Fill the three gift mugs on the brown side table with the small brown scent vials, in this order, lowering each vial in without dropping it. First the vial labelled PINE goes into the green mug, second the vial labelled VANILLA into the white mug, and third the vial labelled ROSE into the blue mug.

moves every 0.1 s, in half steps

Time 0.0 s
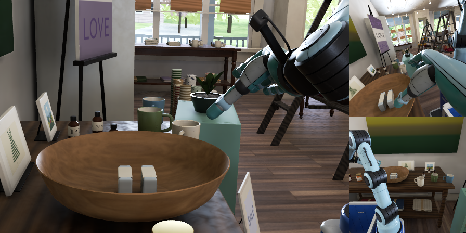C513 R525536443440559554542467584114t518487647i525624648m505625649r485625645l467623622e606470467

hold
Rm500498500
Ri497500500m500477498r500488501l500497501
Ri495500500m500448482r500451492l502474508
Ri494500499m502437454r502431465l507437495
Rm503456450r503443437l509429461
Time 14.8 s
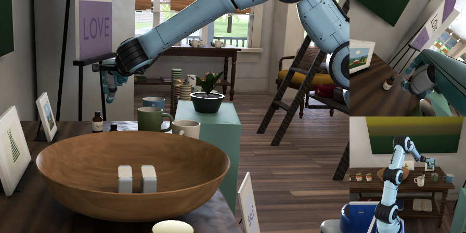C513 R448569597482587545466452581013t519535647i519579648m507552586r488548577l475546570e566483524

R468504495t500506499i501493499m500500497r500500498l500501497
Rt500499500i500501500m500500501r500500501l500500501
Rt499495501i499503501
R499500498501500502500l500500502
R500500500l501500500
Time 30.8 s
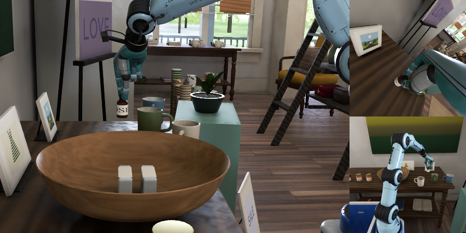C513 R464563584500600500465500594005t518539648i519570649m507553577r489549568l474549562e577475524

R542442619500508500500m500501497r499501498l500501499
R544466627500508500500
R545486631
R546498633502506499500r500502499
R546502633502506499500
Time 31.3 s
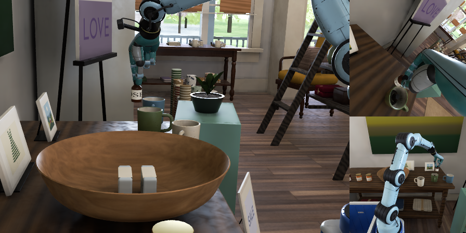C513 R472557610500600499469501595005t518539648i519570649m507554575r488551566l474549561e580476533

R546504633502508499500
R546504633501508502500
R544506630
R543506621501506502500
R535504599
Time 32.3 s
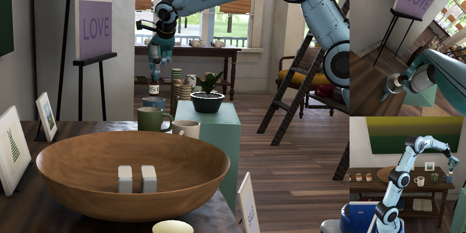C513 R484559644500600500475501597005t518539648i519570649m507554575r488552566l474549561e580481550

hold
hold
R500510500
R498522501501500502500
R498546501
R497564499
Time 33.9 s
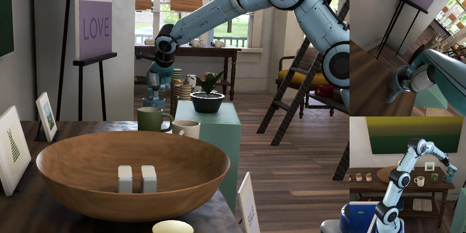C513 R483583644500600500475500597005t518539648i519570649m507554575r488552566l474549561e575486553

hold
Rt501510497i501492497
Rt500503499i500497499
Rt500499500i500501500
hold
Rt500499500i500501500
Ri500502500
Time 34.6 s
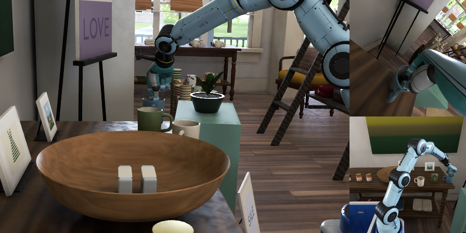C513 R483583644500600500475500597008t518537648i519570649m507554575r488552566l474549561e575486553

Rt500499500
Ri499503500
R500502500
Ri499504501
hold
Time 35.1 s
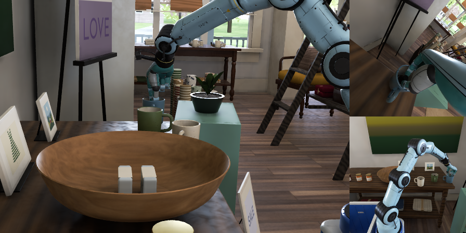C513 R483583644500600500475500597008t518537648i519571649m507554575r488552566l474549561e575486553

Ri499505501
Rt501498500
R501496502t501495500i499507501
R501486502t501490500i499514500m500500502r500499502l500499502
R500470500503500501500t501489500i499516500m500498508r500497507l501498506
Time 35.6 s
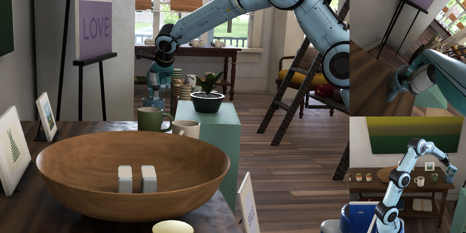C513 R483582644500600500475500597010t519536647i519573648m507554576r488551568l474549562e575486553

R502450499507500503500t499488501i498517501m500499506r500498505l500498505
R503434493515500504500t499490501i498514501m500499508r500497505
R506420491526500507500t499497501i499507501m500500508r500499507l501499505
R515416480537502509500t500503500i501497500l501499505
R528422467543502510500t500505500i501495500m500500503
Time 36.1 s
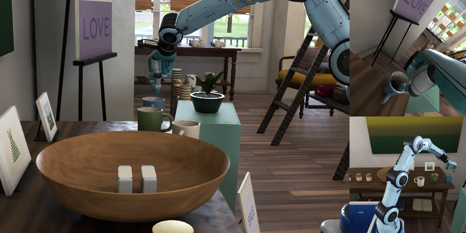C513 R485568643496599515476484596024t518528648i518587649m508552588r488548578l475546570e580480547

R542430455543500510500t500504500i501495500
R548436446544500511500i500496500e566446429
R549444448541500511500t500499500i500499500
R544450451538500510500t500505499i500495499m500500499r500500499l501500499
R536458461532500508500t500501500i500499500m499500500r500500499l501500500
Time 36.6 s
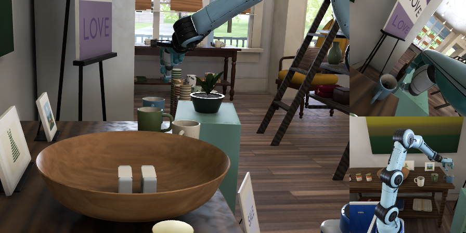C513 R494555634489590543478455587016t518532648i518581649m508552588r488548578l475546570e593470533

R526470470522500504500t500501500i500499500m499500500
R517482482514500503500t500505499i500494499m500500498r500500498l500501499
Rt500499500i500501500m500500501r500500501l500500501
Rt500503500i500497500m501500500r499500500l500501500
Rt499496501i499502501m500500502r500500501l500500501
hold
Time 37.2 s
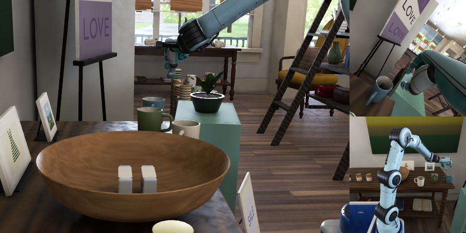C513 R496552632487585550479448583014t518534648i518580649m508551588r488548578l475547571e597468529

Rt500497500
hold
hold
hold
hold
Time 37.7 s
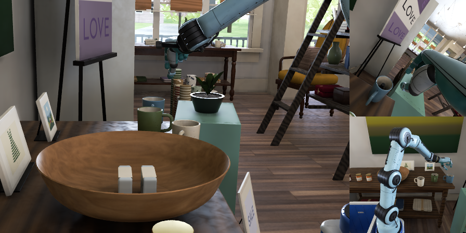C513 R496552632487585550479448583017t518531648i518581649m507551589r488548578l475547571e597468529

hold
hold
hold
hold
hold
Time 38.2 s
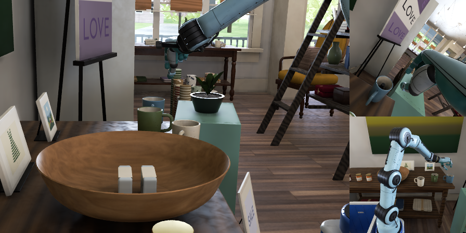C513 R496552632487585550479448583017t518531648i518581649m507551589r488548578l475547571e597468529

done
